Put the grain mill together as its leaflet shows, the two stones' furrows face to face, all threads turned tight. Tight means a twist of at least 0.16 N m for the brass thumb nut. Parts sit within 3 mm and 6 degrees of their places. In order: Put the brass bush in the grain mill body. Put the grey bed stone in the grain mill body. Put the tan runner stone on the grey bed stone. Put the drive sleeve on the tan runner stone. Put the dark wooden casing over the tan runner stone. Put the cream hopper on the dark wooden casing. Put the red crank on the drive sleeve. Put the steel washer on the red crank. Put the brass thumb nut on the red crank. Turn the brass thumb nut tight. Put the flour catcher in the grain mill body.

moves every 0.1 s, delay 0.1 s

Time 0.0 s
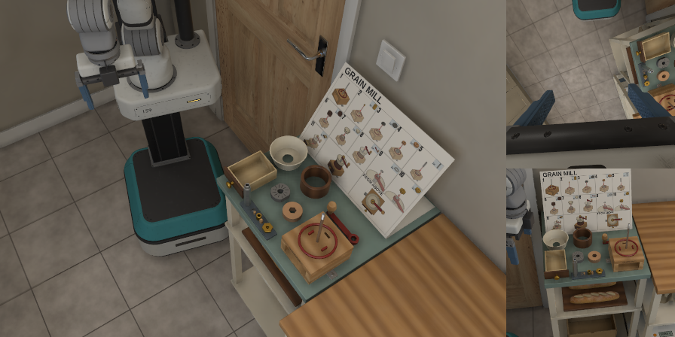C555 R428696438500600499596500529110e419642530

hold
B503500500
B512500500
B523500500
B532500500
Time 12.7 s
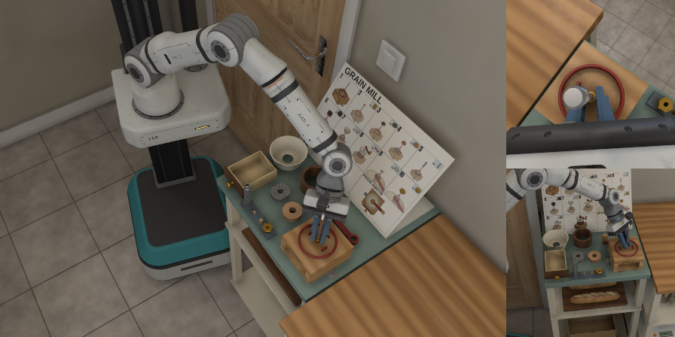C555 R545783396486586452404500528017e491681470

R500501500501500500540
R499499500500500500540
R499499500500500500534
hold
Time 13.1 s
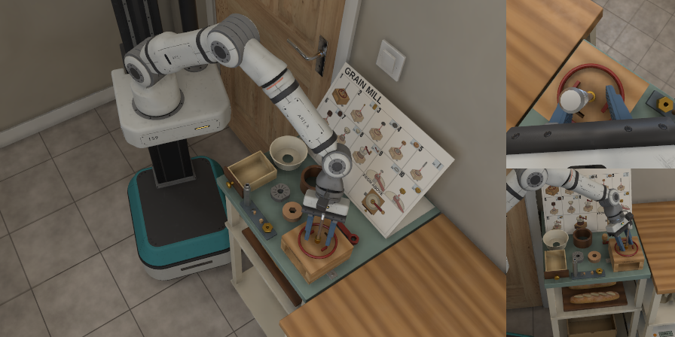C555 R544783396486587452404500528053e491681470

hold
hold
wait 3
R500498500
R500493500
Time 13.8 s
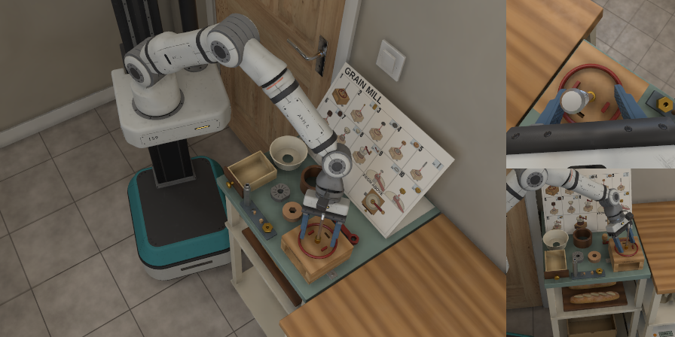C555 R544783396486587452404500528069e491681470

R501486504
R503479516
R503478529500499500500
R494489540500497500500
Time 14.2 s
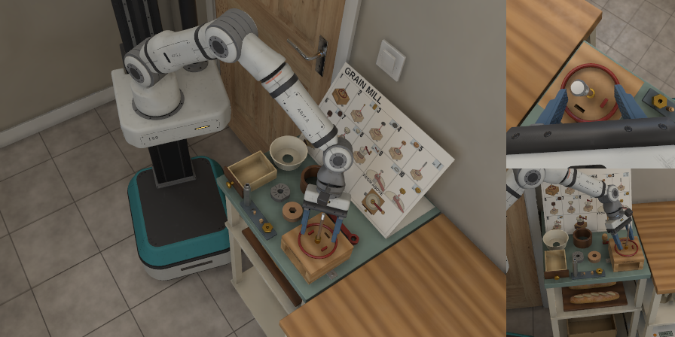C555 R545777400486587452404500528069e489675475

R482504546500496500500
R475514547501495500500
R473517546501495500500
R472519546501495500500
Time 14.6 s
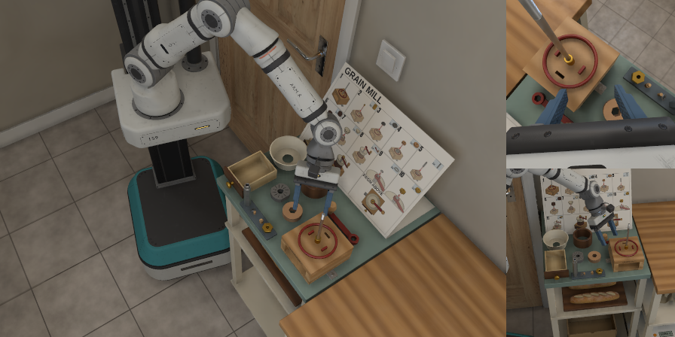C555 R537779420490587452402500522069e484666485

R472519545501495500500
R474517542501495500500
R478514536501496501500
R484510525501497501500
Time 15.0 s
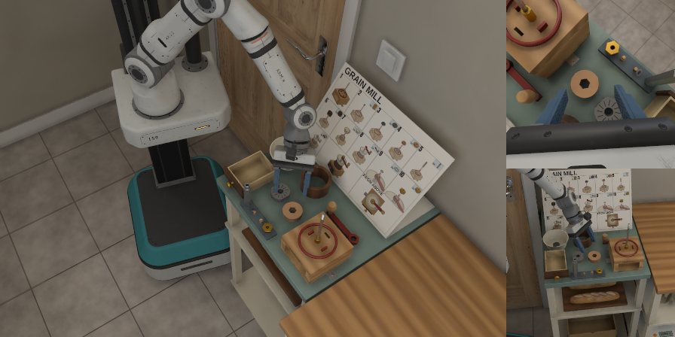C555 R526787438493587452401500514069e481661492

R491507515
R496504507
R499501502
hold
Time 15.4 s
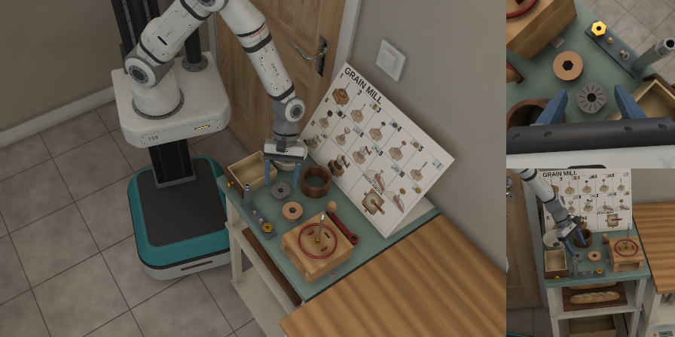C555 R522789444494587452401500512069e481660493

hold
R500499500500504500500
R499499501500511500500
R500499502500520500500
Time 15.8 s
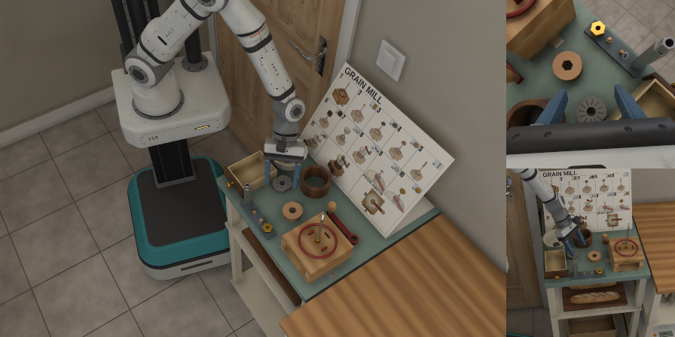C555 R522789444492588452401500517069e481661493

R499499503500528500500
R500498504500532500500
R499498504500534500500
R499498504500535500500
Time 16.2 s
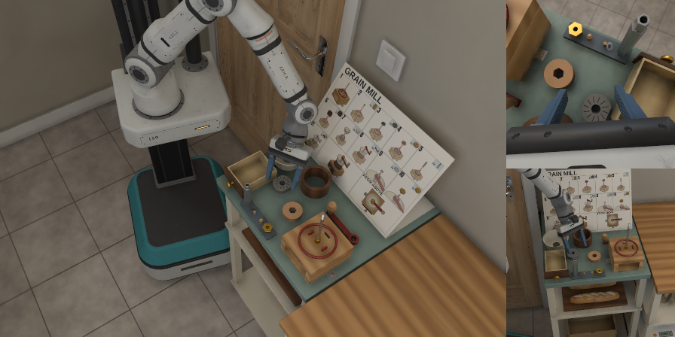C555 R522788445473588460417500555069e486665492

R499499503500535501500
R500498504500535501500
R500498504500535500500
R500498504500535500500
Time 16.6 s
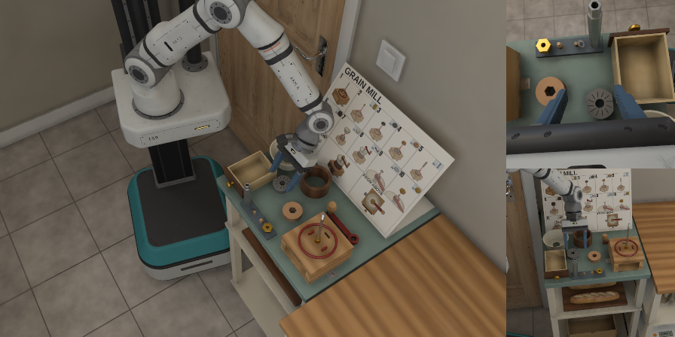C555 R522788447456588479456500590069e490670487

R500498504500535500500
R500499505500534500500
R500498505500534500500
R501498504500535500500
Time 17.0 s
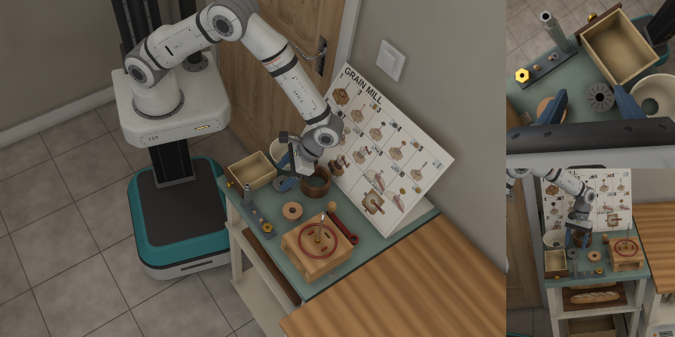C555 R522787449452588503507500600069e491674480

R501498504500535500500
R501498504500535500500
R501498505500535500500
R502498504500534500500
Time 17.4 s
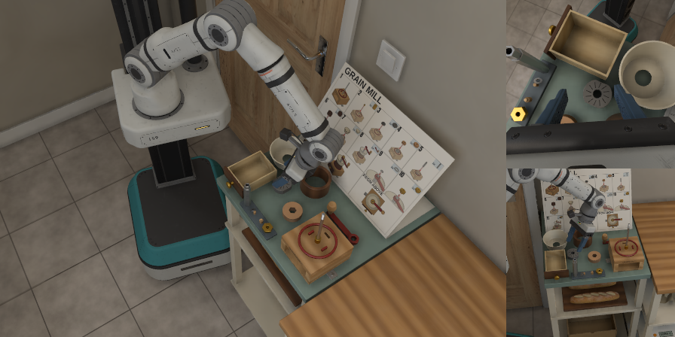C555 R522786451460588527556500583069e488675474

R502498504500534500500
R501498504500535500500
R501498504500535500500
R502501503500533500500
